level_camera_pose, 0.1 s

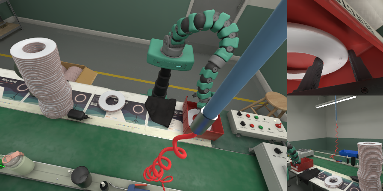R 535 830 585, 33 88 -34, 73 0 69, 49. Camera 860, 8 75 66, 99 -11 0
R634707396533588466573500569049

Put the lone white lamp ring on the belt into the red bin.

R634708396532588466573500569064
